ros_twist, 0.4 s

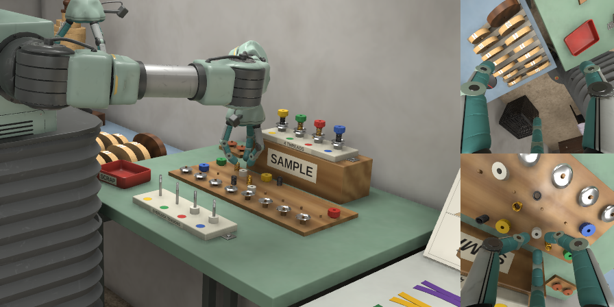R 603 -119 53, 0 0 -100, 0 100 0, 29, tips 0 -22 146, 20 11 146, -20 12 147. L 382 231 261, 0 0 -100, 0 -100 0, 142, tips 0 82 147, 71 -41 147, -71 -41 147. Base. Camera -493 -1268 559, 64 70 -30, 75 -66 4

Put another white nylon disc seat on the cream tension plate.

right_twist: {linear: {x: -0.008, y: -0.008, z: -0.004}, angular: {x: 0.00, y: 0.00, z: 0.00}}
right_gripper: {position: 0.029}
right_thumb: {thumb_x: 0.000, thumb_y: 0.000, thumb_z: 0.000}
right_index: {index_x: 0.000, index_y: 0.000, index_z: 0.000}
right_middle: {middle_x: 0.000, middle_y: 0.000, middle_z: 0.000}
left_twist: {linear: {x: 0.000, y: 0.000, z: 0.000}, angular: {x: 0.00, y: 0.00, z: 0.00}}
left_gripper: {position: 0.142}
left_thumb: {thumb_x: 0.000, thumb_y: 0.000, thumb_z: 0.000}
left_index: {index_x: 0.000, index_y: 0.000, index_z: 0.000}
left_middle: {middle_x: 0.000, middle_y: 0.000, middle_z: 0.000}
cmd_vel: {linear: {x: 0.000, y: 0.000}, angular: {z: 0.000}}
